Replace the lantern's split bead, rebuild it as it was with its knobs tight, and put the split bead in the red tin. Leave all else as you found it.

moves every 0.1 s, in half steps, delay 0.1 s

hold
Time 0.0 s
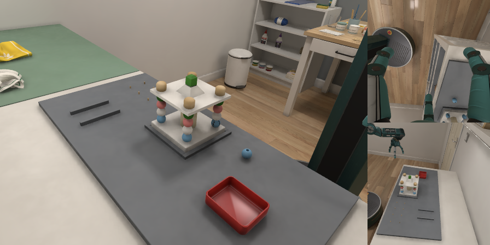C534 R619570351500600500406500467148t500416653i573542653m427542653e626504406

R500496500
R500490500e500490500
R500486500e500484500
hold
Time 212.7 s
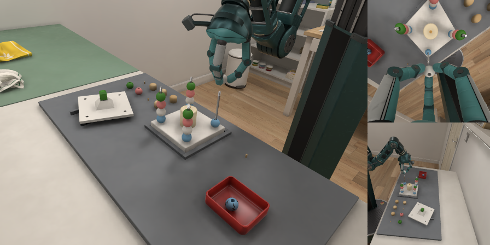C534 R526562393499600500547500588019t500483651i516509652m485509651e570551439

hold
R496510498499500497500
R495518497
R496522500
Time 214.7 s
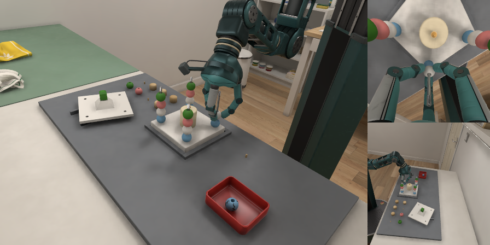C534 R526587393501600500548500588020t500482652i516509652m484509651e580554449

Rt500498500i501501500m499501500
Rt500498500i502501500m498501500
Rt500494500i505503500m495503500
Rt500493500i506503500m494504500
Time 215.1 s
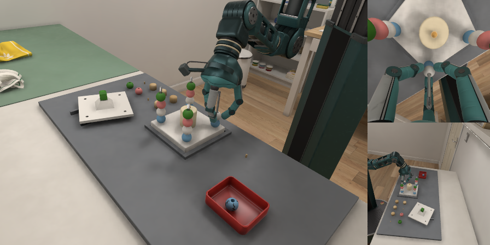C534 R526588393500600500547500588024t500480652i518510652m482510651e580554449

hold
R500490500m497502501
R500476500t500498501
R498450499
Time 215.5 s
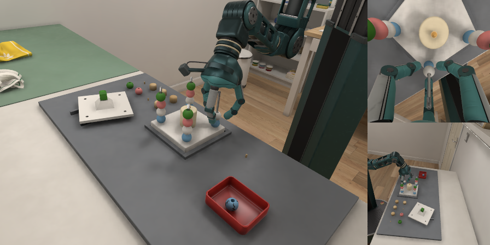C534 R526587393501600500547500588037t500473652i523513652m476514652e580554449

R498428499i501501500
R500416500
R499416502502500501500
R490428508502506501500
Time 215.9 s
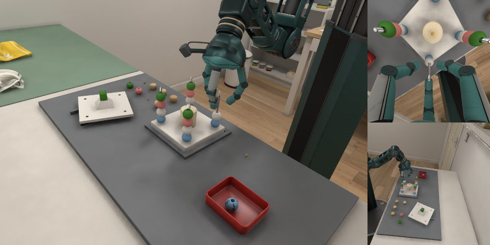C534 R525574392500600499547500588040t500472653i524514652m476514652e575553445

R476446519501512498500
R454468538501518498500
R434486557500524500500
R419502570500528500500
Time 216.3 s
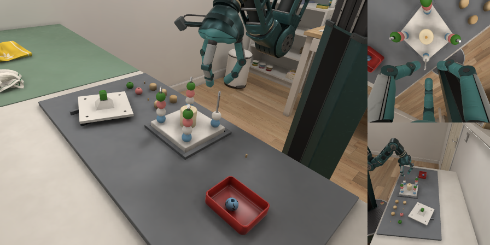C534 R521562397500600500554500584040t500472653i524514652m476514652e568550440

R413514574500530500500
R413520574502530501500
R414524575502530501500
R414528575502530501500
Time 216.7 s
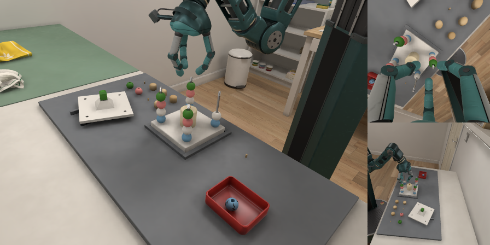C534 R503564412501600500570500571040t500472653i524514652m476514652e561549445

R414530572501530503500
R416534571501530503500
R416538571499530502500
R420546569499530502500
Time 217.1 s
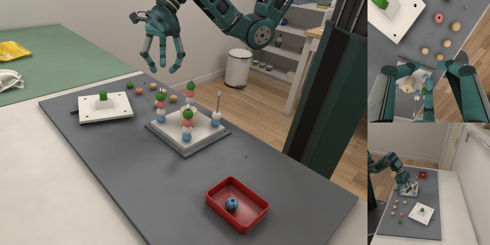C534 R486570427501600500584499554040t500472653i524514652m476514652e555547449

R424554564502530501500
R435564554502528501500
R449570543501524503500
R469562525501518503500
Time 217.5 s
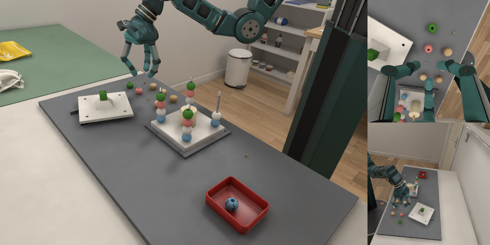C534 R470581441501600500594499535040t500472653i524514652m476514652e548544453

R487544509501512503500
R497524501501506503500
R501510498
hold
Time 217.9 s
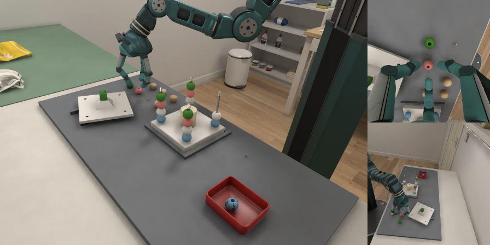C534 R466591445501600500597499526040t500472653i524514652m476514652e548544454

hold
R502508496500502500500
R503516495
R503522495
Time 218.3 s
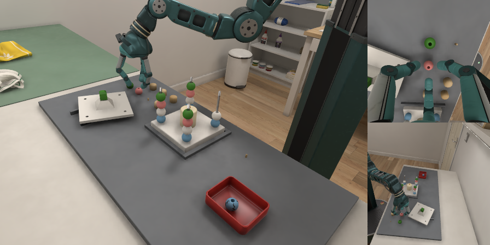C534 R466592444500600500597500525040t500472653i524514652m476514652e548544454

R501522498t500504499i498499500m502499500
R500522500t500509499i494496500m507496500
R500518500t500506500i495497500m505497500
R500514500t500504499i495497498m506497498
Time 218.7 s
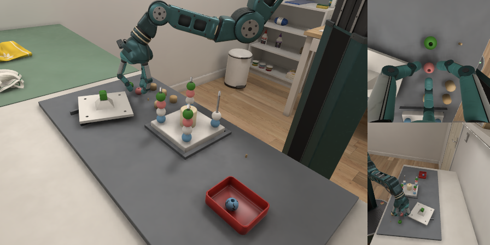C534 R466596444500600500597500525034t500476652i523513652m478513652e549545453

R500510500t500501500i499500500m502499500
Rt500504500i497498500m504498500
Ri498499501
R500500500
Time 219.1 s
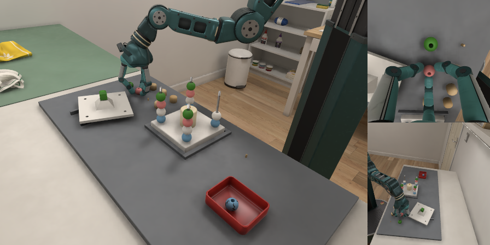C534 R466598444500600500597500525025t500480652i519511652m483510652e549545453

Rt500503498i496498498m504498498
Rt500509496i489494494m511494494
Rt500510495i487493493m513493493
hold
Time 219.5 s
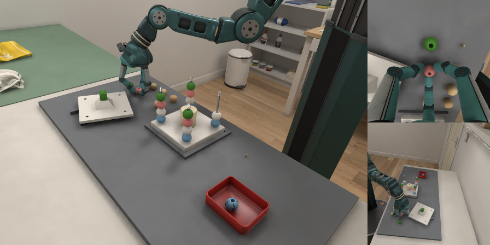C534 R466598444500600500597500525021t500482652i517510652m485509652e549545454

R500494500m511494494
R502488501
R500476500
R503464499498498499500
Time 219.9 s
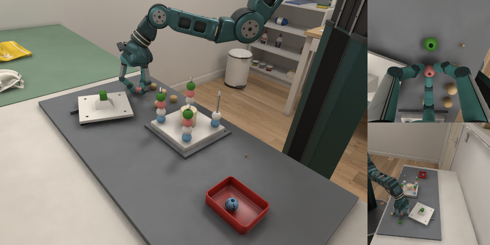C534 R466597444500600500597500525019t500482652i517510651m485509651e549545454

R508446493499490502500
R519432482500482500500
R540426466500476500500i488493494m512493494
R558428452500472500500t500511495i486492493m514492493
